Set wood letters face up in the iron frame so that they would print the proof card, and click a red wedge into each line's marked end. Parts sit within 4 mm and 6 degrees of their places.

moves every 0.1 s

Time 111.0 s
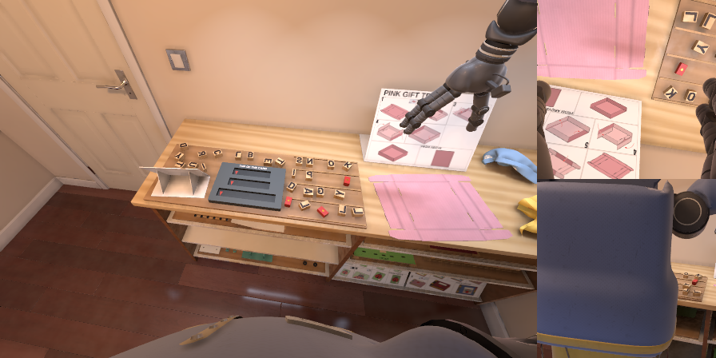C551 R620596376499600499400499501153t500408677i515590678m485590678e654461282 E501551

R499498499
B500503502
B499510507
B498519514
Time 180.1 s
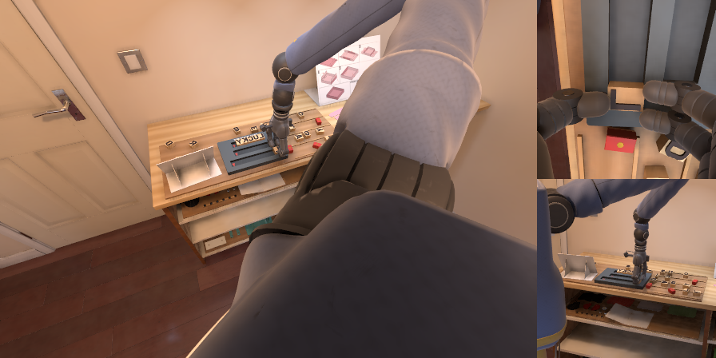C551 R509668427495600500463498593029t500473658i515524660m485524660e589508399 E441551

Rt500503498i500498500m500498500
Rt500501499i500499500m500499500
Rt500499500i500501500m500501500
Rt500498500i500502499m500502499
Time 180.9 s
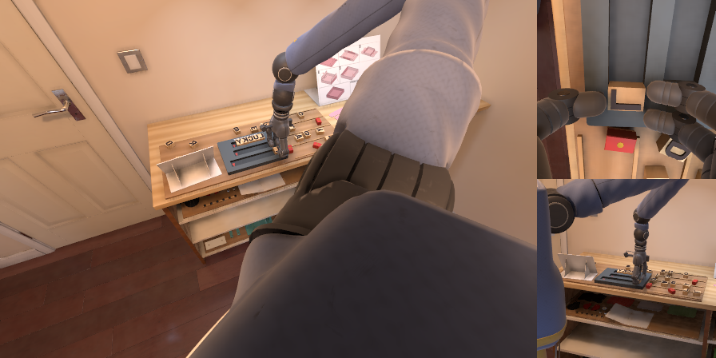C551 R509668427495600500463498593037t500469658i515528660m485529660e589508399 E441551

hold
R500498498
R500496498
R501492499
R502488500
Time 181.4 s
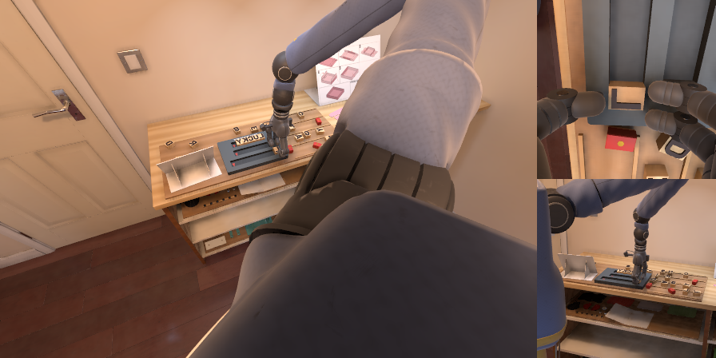C551 R509668427495600500463498593038t500469658i515529660m485530660e590507399 E441551

R508483505
R516479513500499499500
R527483524500499498500
R537491533500499498500e499485494
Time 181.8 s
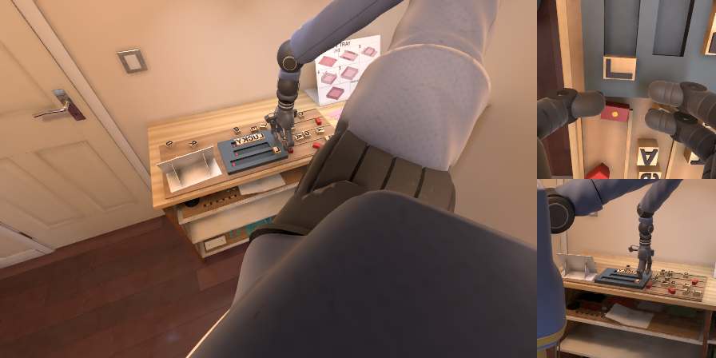C551 R514661431496600500463498593038t500469658i515529660m485530660e590499395 E441551

R543498538500498498500e499490496
R543500537e500496498
R533503528501499498500e499503502
R522506519
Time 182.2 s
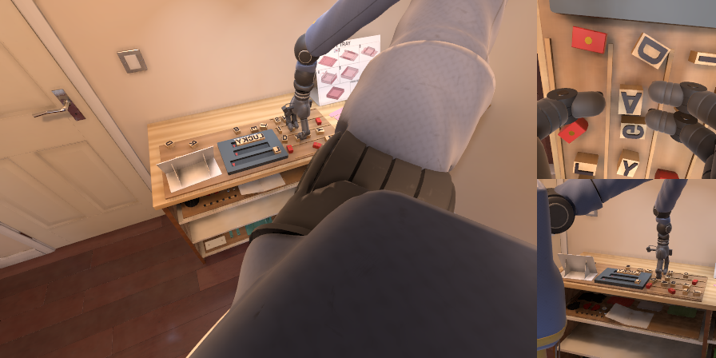C551 R532661448499600499461500592038t500469658i515529660m485530660e590495394 E441551

R510507508
R504505502
R501502499
hold
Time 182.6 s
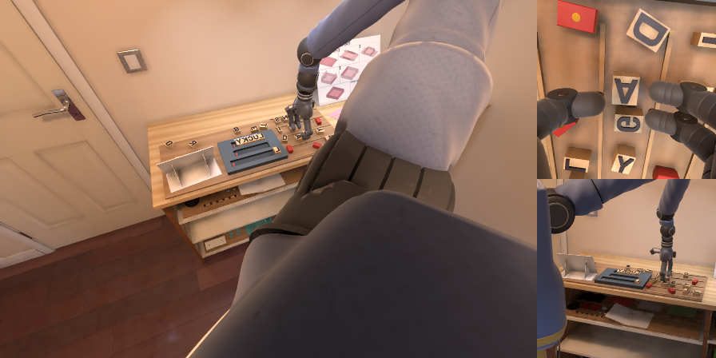C551 R535664451499600500460500592038t500469658i515529660m485530660e590497395 E441551

hold
R501501499500500499500t500503500i500498500m500498500
R501505499500501499500i500499500m500499500
R501510499t500504499i500498499m500498499
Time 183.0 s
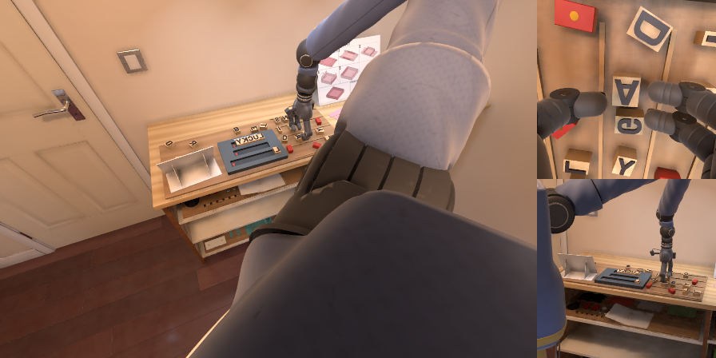C551 R535666451500600500461500592035t500471658i515528660m485529660e589498396 E441551

R501512498500501500500t500501500i500500501m500499500
R501510498t500501500i500499500m500498500
R500507498t500501500i500498500m500498500
Rt500499500i500500501m500501500
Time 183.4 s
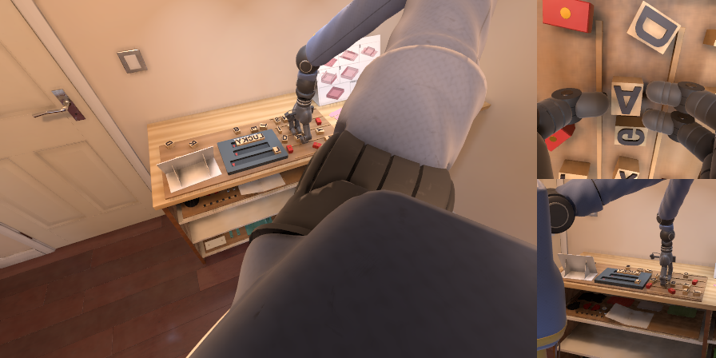C551 R536671450500600500462500592032t500472658i515527660m485527660e590502397 E441551

Ri500500501m500500501
Rt500503500i500496500m500496500
Rt500504501i500495500m500490501
Rt500504501i500495500m500495500
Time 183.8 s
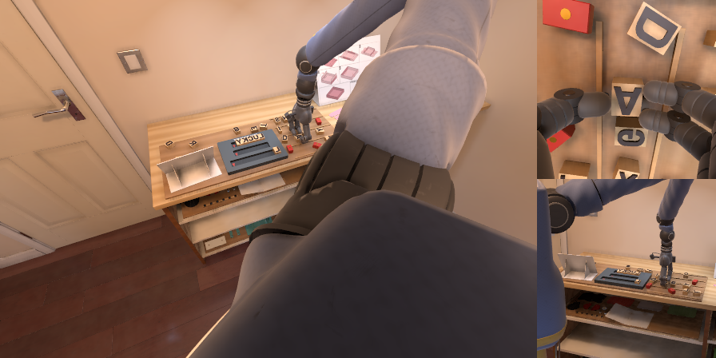C551 R536670451500600500462500592028t500474658i515524660m485524660e590503397 E441551

Rt500503500i500495500m500495500
Rt500498500i500495500m500499500
Rt500500499i500499499m500498499
Rt500502498i500499498m500497498
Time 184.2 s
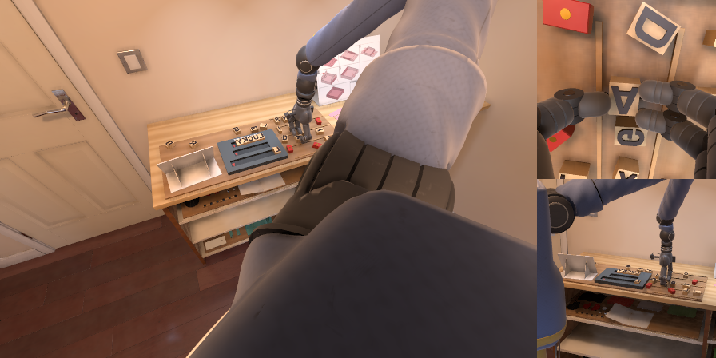C551 R536670451500600500462500592024t500474659i515520660m485520660e590503397 E441551

Ri500500499
Rt500504499i500498499m500497499
Rt500503499i500498500
hold
R500499499
hold
R500498499
R500493499
R500485498
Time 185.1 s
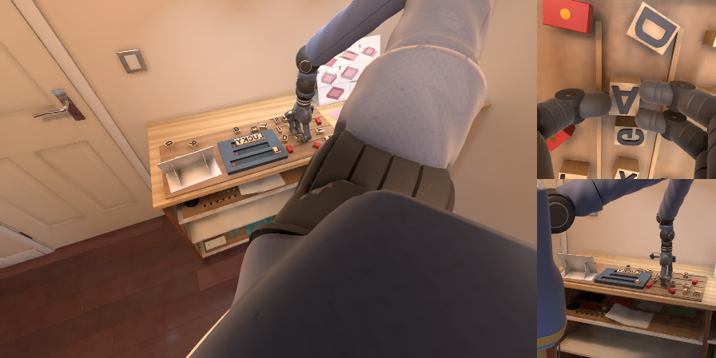C551 R535670451500600500462500592023t500475658i515520660m485520660e590502397 E441551

R501475496500498500500
R501469493500493500500e497477491
R503477485500482500500e495476491
R504489476500470500500e493480493
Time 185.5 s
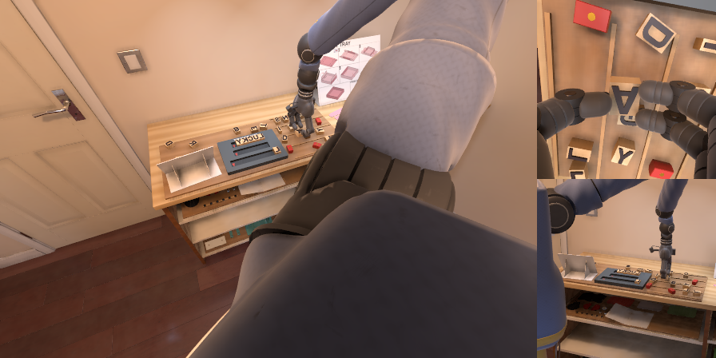C551 R536660448500600500450500587023t500475658i515520660m485520660e589492393 E441551

R505497471500463500500e492483495
R504499471500463500500e492485496
R504504478500472500500
R502509486500483500500
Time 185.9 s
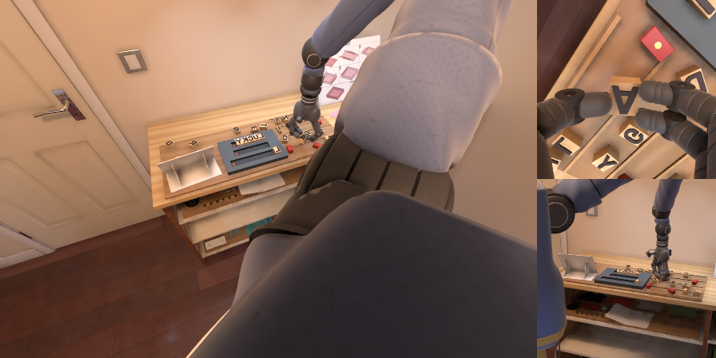C551 R538660437500600501415500552023t500475658i515520660m485520660e586484390 E441551

R501517494499493500500i500497499m500496499
R501521498
R501517499
R500509498
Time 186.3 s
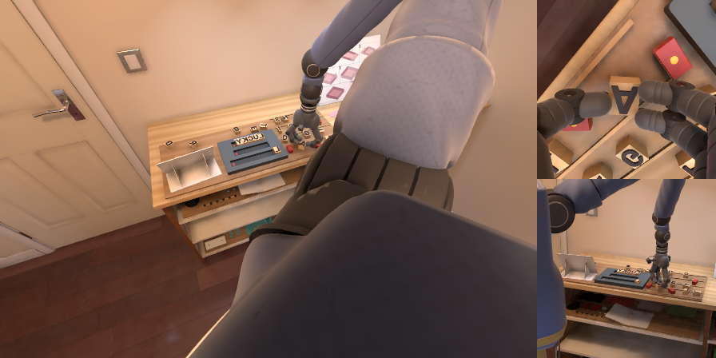C551 R538667436500600499411500546023t500475659i515520660m485519660e586490394 E441551

R500502498501500500500
hold
hold
hold
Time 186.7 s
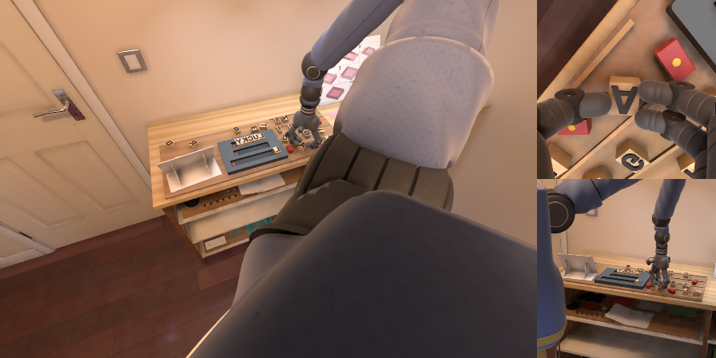C551 R538669436500600500411500546023t500475659i515520660m485519660e586491394 E441551

R500499499
hold
hold
R500498499
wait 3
R501500498
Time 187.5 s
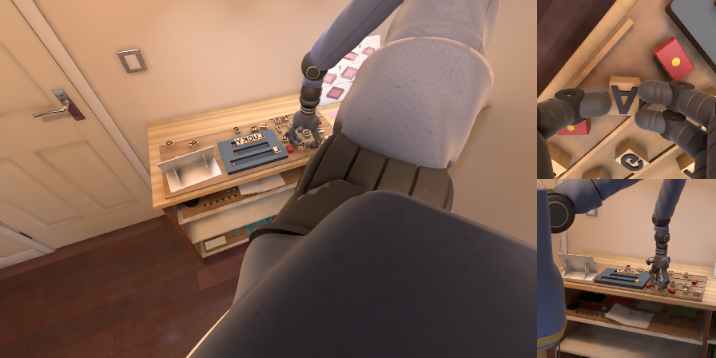C551 R538669436500600500411500546023t500475659i515520660m485519660e586491394 E441551

R501501498
R500502498
R500501499
R500498499
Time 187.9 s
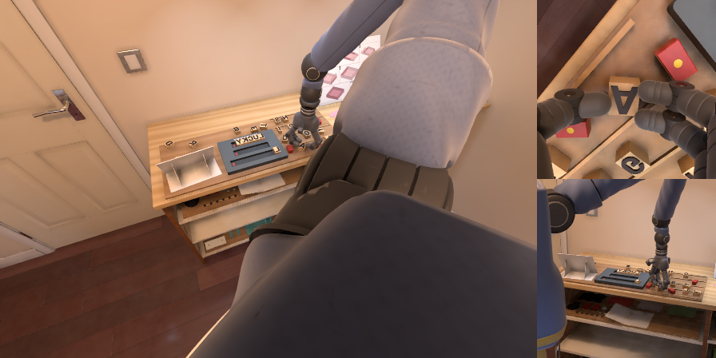C551 R538670436500600500411500546023t500474659i515519660m485519660e586492394 E441551

hold
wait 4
Rt500503499i500498498m500497499
Rt500502500i500499500m500499500
Rt500499500i500501500m500501500
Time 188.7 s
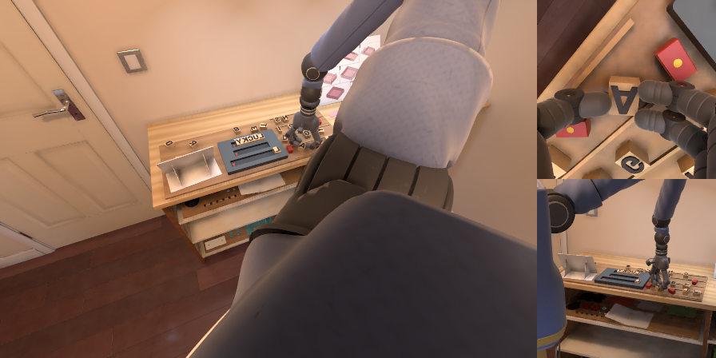C551 R538670436500600500411500546023t500474659i515519659m485519660e586492394 E441551

Rt500498500i500502500m500502500
R500499498t500496500i500503500m500503500
Rt500494500i500507500m500508500
Rt500497500i500507501m500508500
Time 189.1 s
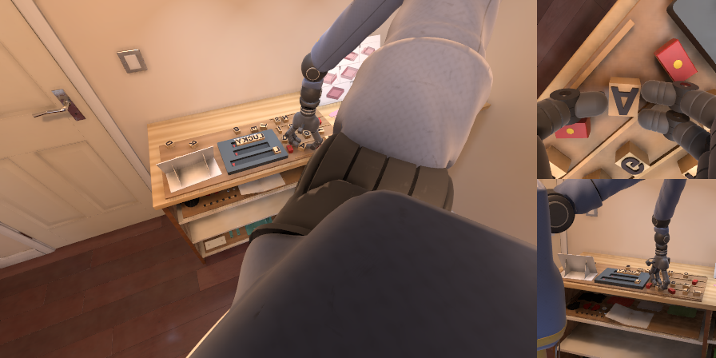C551 R538670435500600500411500546030t500471659i515523660m485523660e586492394 E441551

R500498499
Ri500503500
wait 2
R500498499
R500497499
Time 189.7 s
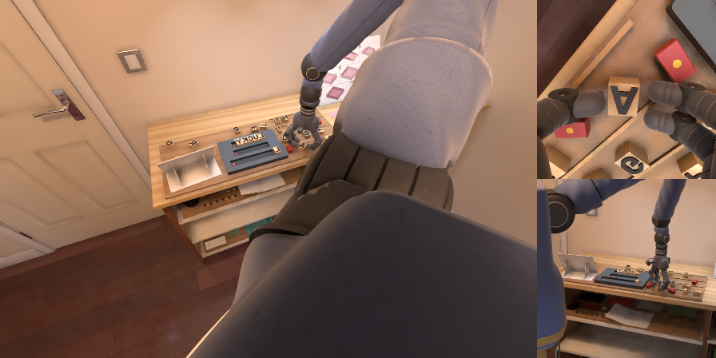C551 R538670436500600500411500546037t500469659i515528660m485529660e586492394 E441551

R500493498500499500500
R500489498500498500500i500501500m500501500
R500484499500493500500
R500481498500485500500i500501500
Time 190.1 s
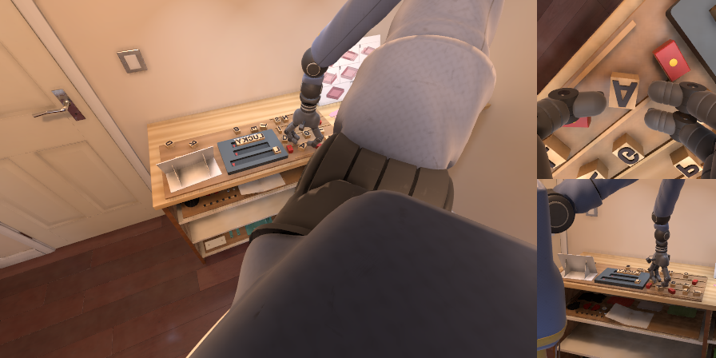C551 R538666435500600500409500542037t500469659i515529660m485529661e585489393 E441551

R500484498500474500500
R500492499500463499500
R501498499500457499500e483494505
R501499499500455500500
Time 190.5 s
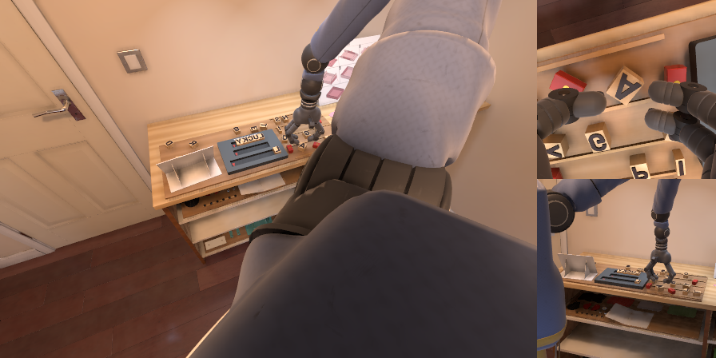C551 R538663436501600500400501493038t500469659i515529660m485529661e580483392 E441551

R500498499500455500500
R500498498501454500500e480495506
R500498498501456500500
R500500499500459500500
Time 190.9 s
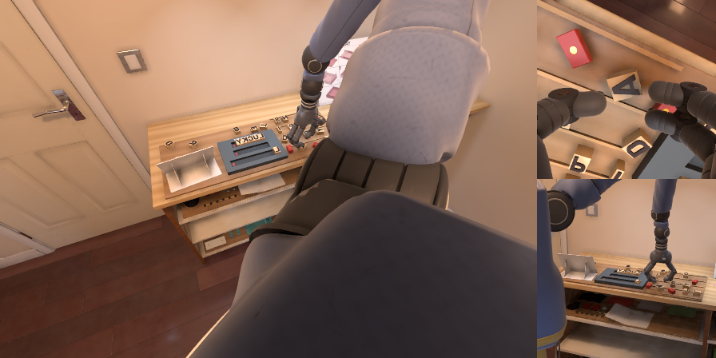C551 R538663435500600500426500433038t500469659i515529660m485529661e572478393 E441551

R501501499500468500500
R501501499500479500500
R501500498500489500500
R500500499
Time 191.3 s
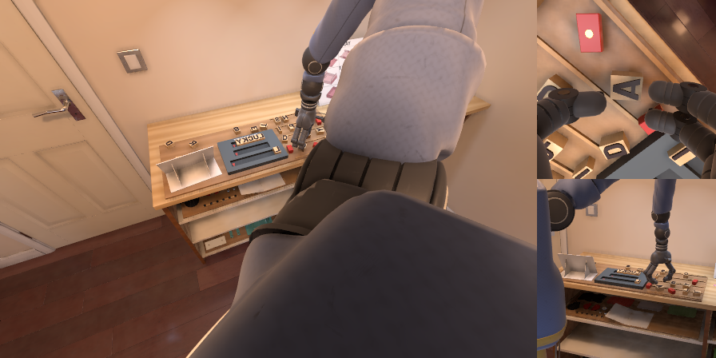C551 R538664435500600500454500411038t500469659i515529660m485529661e569478394 E441551

R500499499501499500500
hold
hold
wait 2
R501498499
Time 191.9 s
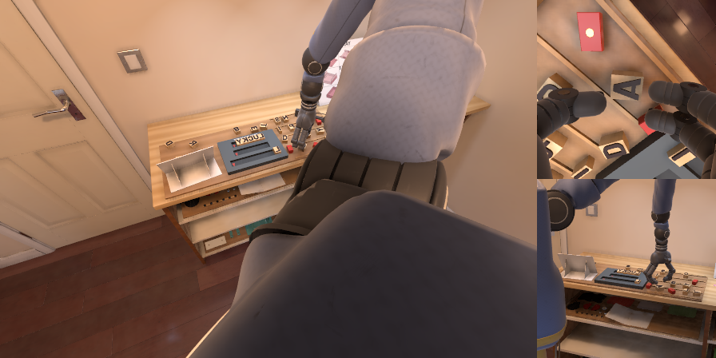C551 R538664436500600500454500411038t500469659i515529660m485529661e569478394 E441551

R502498499
hold
hold
R500501498500501500500
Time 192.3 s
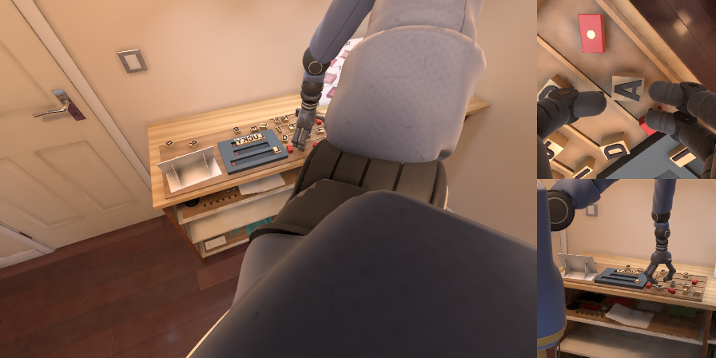C551 R538664436500600500454500411038t500469659i515529660m485529661e569478394 E441551

R500505497e499510507
R501510497499501500500e499514509
R501513498500501500500
R500511498
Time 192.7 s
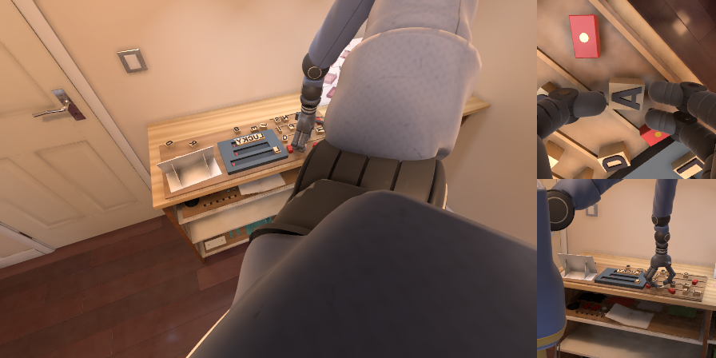C551 R539669435500600500453500412038t500469659i515529660m485529661e569481396 E441551

R500507498
hold
R500499499500500500500
Rt500505500i500496500m500495500
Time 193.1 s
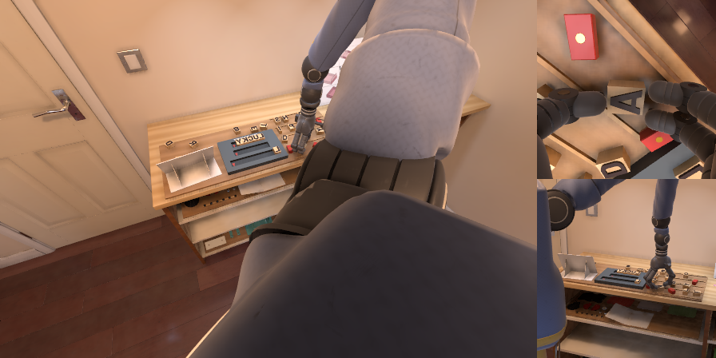C551 R538670435500600500453500412037t500470659i515529660m485529661e569483397 E441551

Ri500495500
Rt500505500i500495500m500494500
Rt500498500i500495500m500499500
Rt500499499i500499500m500498499
Rt500502498i500499499m500497498
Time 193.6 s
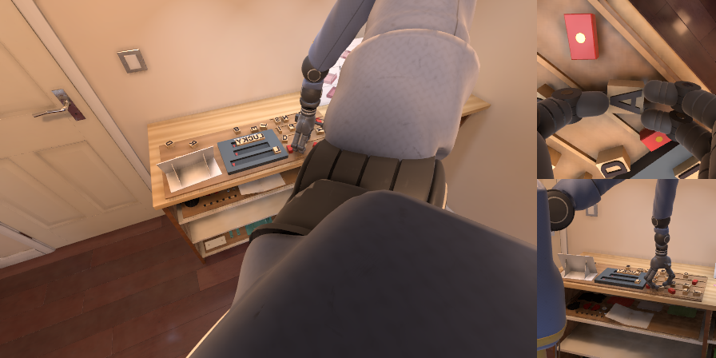C551 R538670435500600500453500412031t500472659i515524660m485525661e569483397 E441551

hold
Rt500504499i500498499m500497499
R500499498
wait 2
R500494499
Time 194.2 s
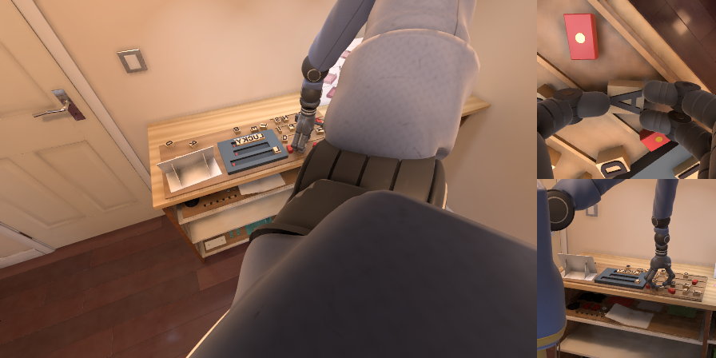C551 R538670435500600500453500412029t500473658i515524660m485524660e569483397 E441551

R500488498
R499476498500499500500
R495467496500496500500
R484470494501489500500e488480492
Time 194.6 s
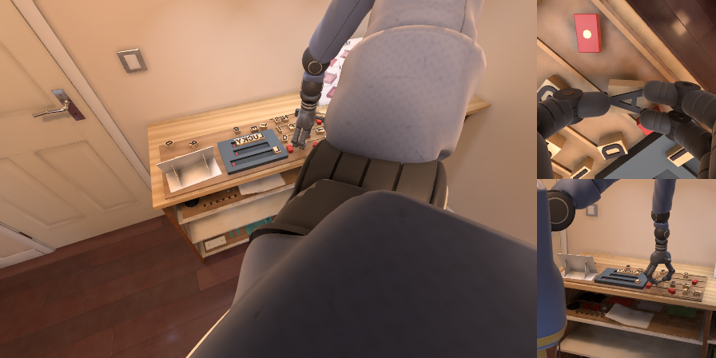C551 R537662434500600500455500411029t500473658i515524660m485524660e568476393 E441551

R472481490500482500500e481489500
R458492486500473500500e474497507
R449498483500466500500e469502511
R445499481500463500500e465503512
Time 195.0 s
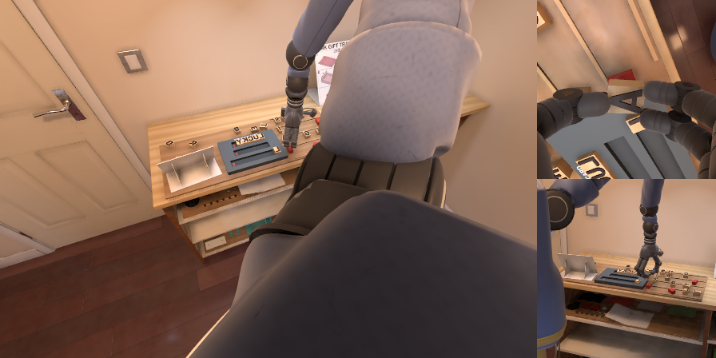C551 R521657430500600500491500400029t500473658i515524660m485524660e557471394 E441551

R446498481500464500500e464503511
R457501484500472500500e470506511
R471506489500480500500e479510511
R485512494500489501500e489516512
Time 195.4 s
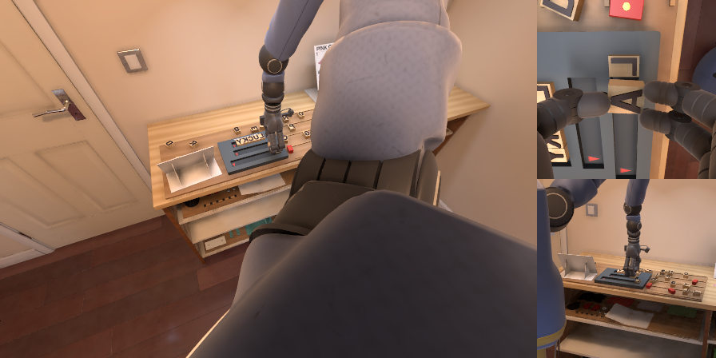C551 R503659424501600500534500406029t500473658i515524660m485524660e544472398 E441551

R494516497500496501500
R499513498
R500507499500500501500
hold
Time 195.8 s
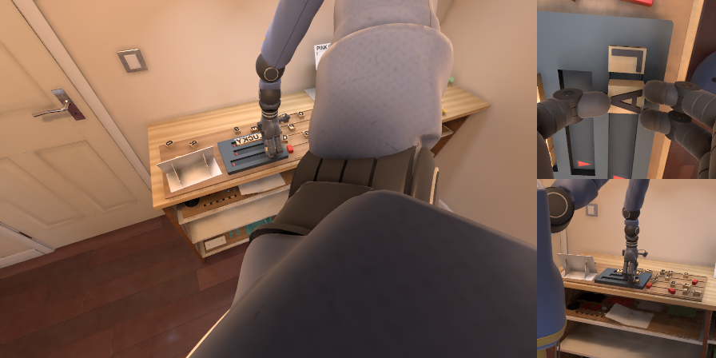C551 R501665423500600500537500407029t500473658i515524660m485524660e542477401 E441551

hold
hold
hold
R501499499
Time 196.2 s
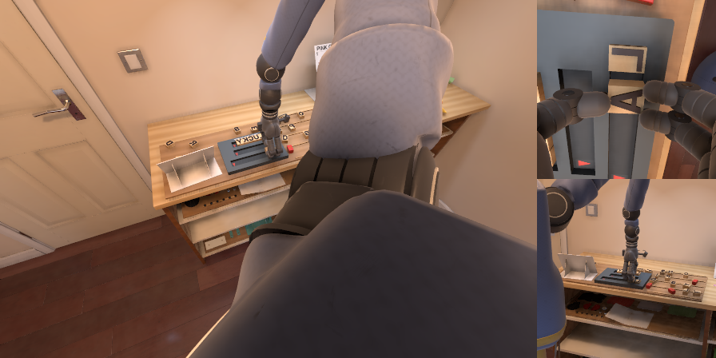C551 R501664423500600500537500407029t500473658i515524660m485524660e542477401 E441551

R502499500
R504499500
R505499500
R505499500
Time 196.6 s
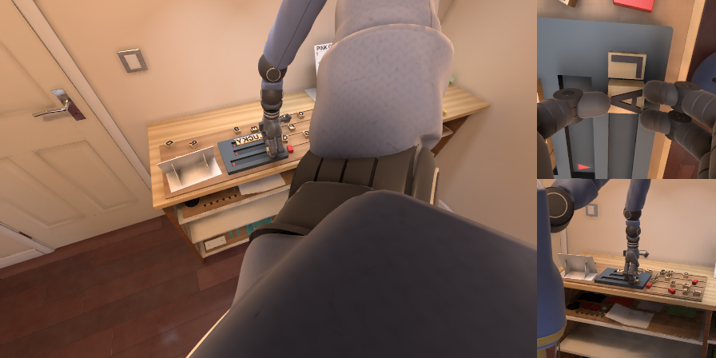C551 R502665424500600500537500407029t500473658i515524660m485524660e543477401 E441551

R503501500
R501503499
R500503499
R500503499
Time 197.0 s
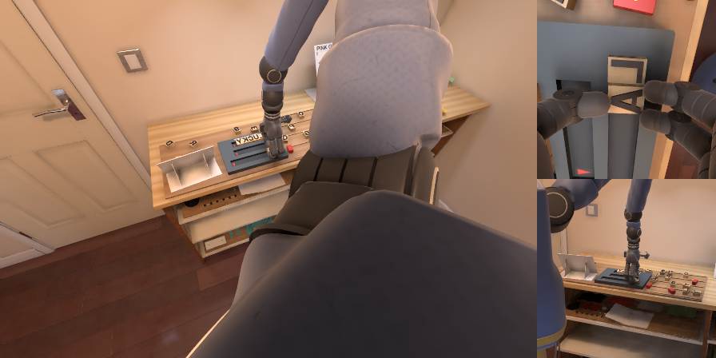C551 R503667424500600500537500407029t500473658i515524660m485524660e544479402 E441551

R501503499
R502503499
hold
hold
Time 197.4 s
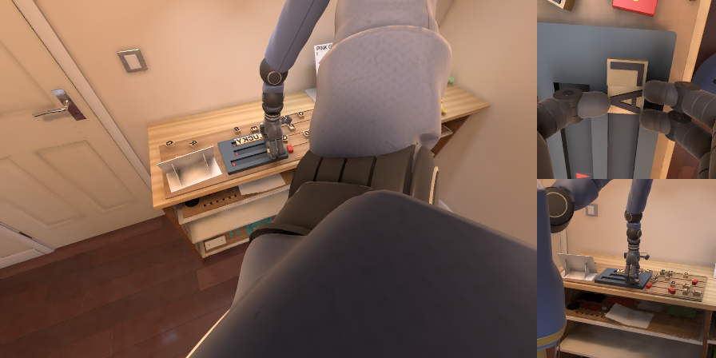C551 R503668424500600500537500407029t500473659i515524659m485524660e544480403 E441551

hold
R501499499500500499500t500501500i500499500m500499500
Rt500501500i500499500m500499500
Rt500498500i500502500m500502500
R501497499t500497500i500503500m500503500
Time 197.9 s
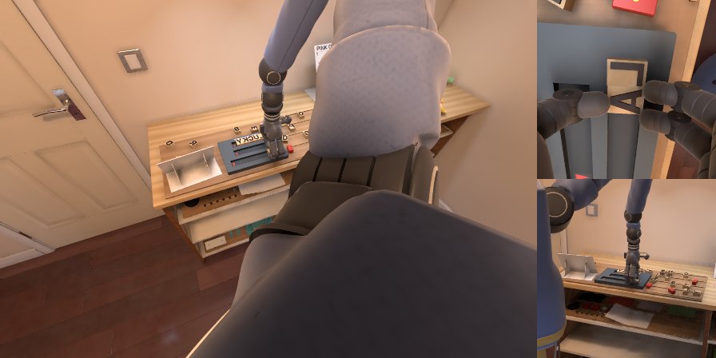C551 R503668424500600500537500407029t500473659i515524659m485524660e543480403 E441551

R501491499501502500500t500496500i500505500m500505500
R501485500501505500500e501492495
R502478501500514500500e507488492
R504474504500525500500e515489491
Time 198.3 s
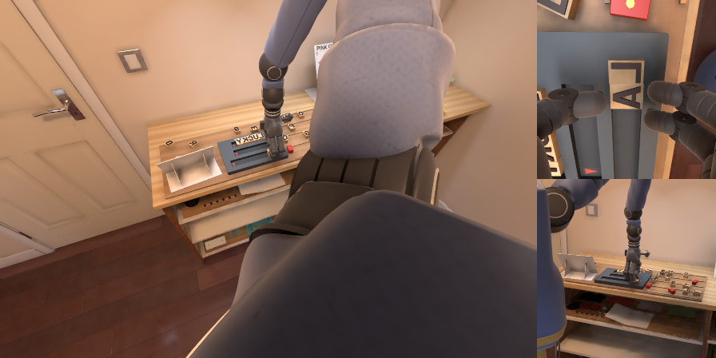C551 R504663425501600500528500404037t500469659i515529660m485529660e545476400 E441551

R506481508500536500500e521498495
R507492509500543501500m500501500e522509501
R508498511500547501500e524513503
R508498511500547500500
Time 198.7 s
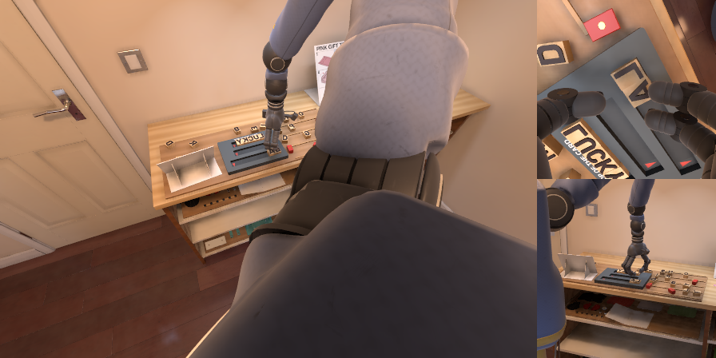C551 R507658429500600500468500405038t500469659i515529660m485529660e554476398 E441551

R508498510500547500500
R507498510500547500500e522517504
R508498510500548500500e520517504
R508498510501548500500e520517503
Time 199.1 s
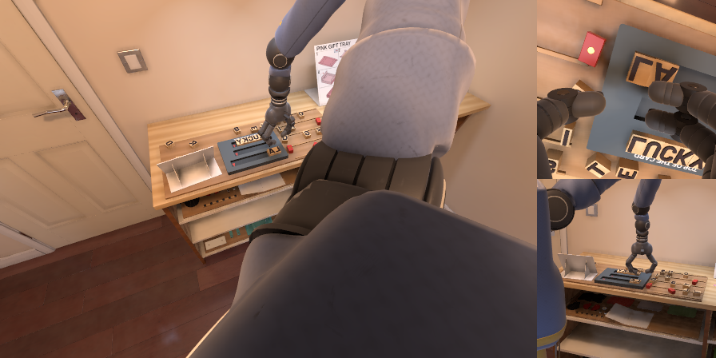C551 R510658434500600500414500449038t500469659i515529660m485530660e564481398 E441551

R508499510501548500500e521518503
R508498511500548500500e520519503
R508498510500547500500e519520503
R508498510501547500500e519519502
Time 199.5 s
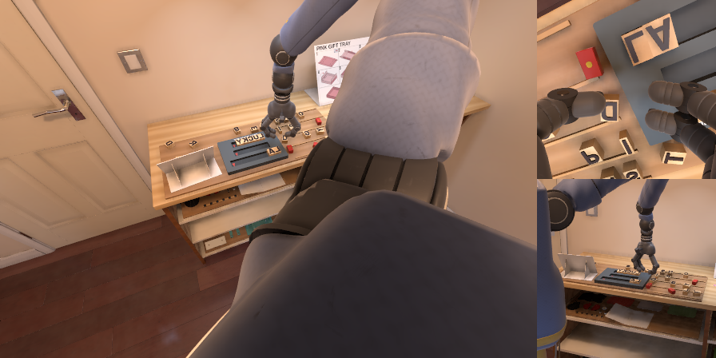C551 R513658439500600500401501517038t500469659i515529660m485530660e573488398 E441551

R508498510501548500500e518519502
R508498510500547501500e517519502
R508499510500548501500e516519502
R508500510501547500500e515520502
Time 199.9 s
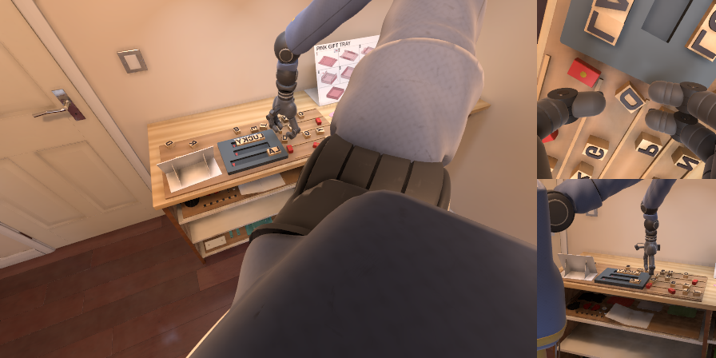C551 R516658443500600500430500572038t500469659i515529660m485530660e581494398 E441551

R508504509500546500500e514523504
R507507509500542500500e512524505
R505509507501532500500e508523506
R503510504501522500500e506520505
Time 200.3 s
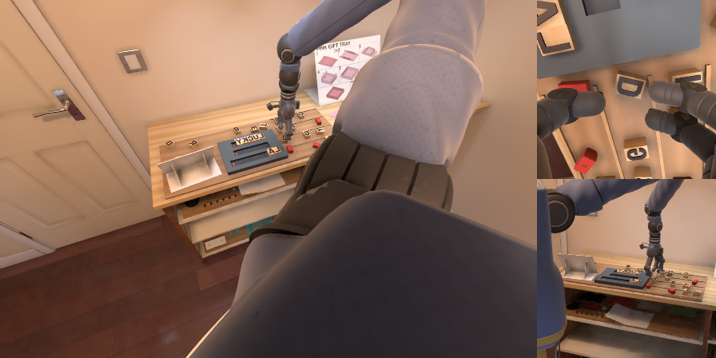C551 R519662448500600500492500600038t500469659i515529660m485530660e586502399 E441551

R502507501501510500500
R501503499500503500500
hold
R500499498
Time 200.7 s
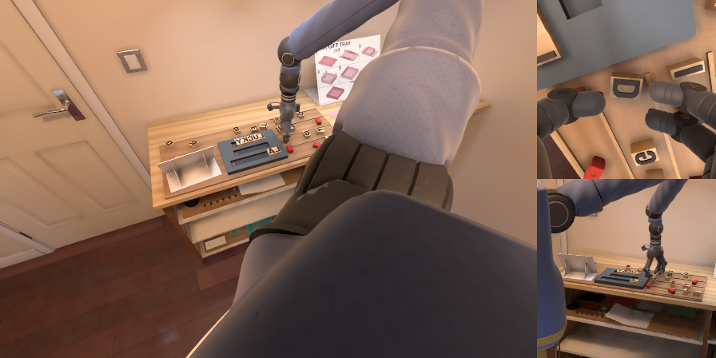C551 R519664449500600500502500600038t500469659i515529660m485530660e587505400 E441551

hold
hold
R500501499501501500500
R500504499
R499509498500502501500
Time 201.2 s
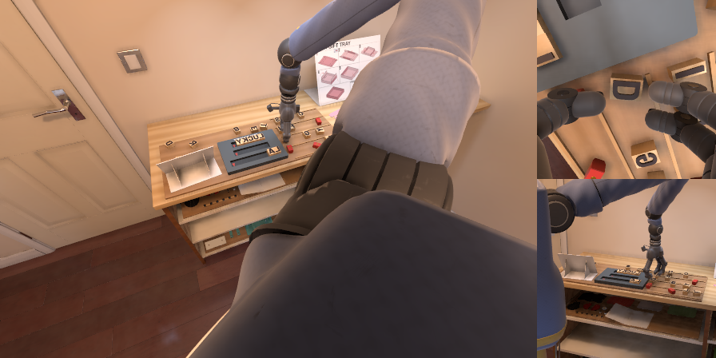C551 R519665449500600500502500600038t500469659i515529660m485530660e587506400 E441551

R499512499
R500511499500501500500
R500507499
hold
